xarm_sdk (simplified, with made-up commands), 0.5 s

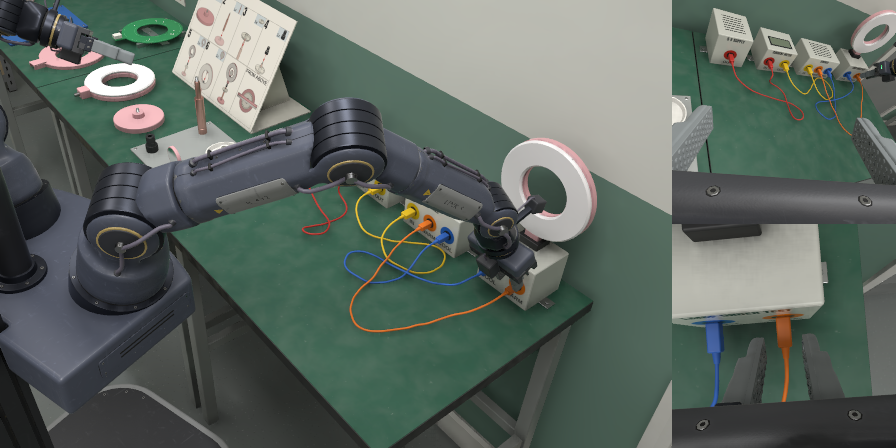R 518 -632 81, 41 -14 -90, -30 -96 1, 28. L 372 142 345, 58 -70 -42, -57 -72 40, 110. Base. Camera -419 -875 934, 65 43 -63, 57 -82 2
right.set_servo_cartesian([518.2, -631.8, 81.4, 179.6, -25.8, -17.1])
right.set_gripper_position(215)
left.set_servo_cartesian([371.9, 141.5, 344.7, 135.9, -54.7, -0.3])
left.set_gripper_position(850)
base.move(0.0, 0.0, 0.0)

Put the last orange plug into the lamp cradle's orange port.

right.set_servo_cartesian([451.5, -609.7, 159.3, 179.6, -25.3, -17.1])
right.set_gripper_position(542)
left.set_servo_cartesian([371.4, 141.9, 344.7, 135.9, -54.7, -0.2])
base.move(-0.1, 0.1, 0.0)
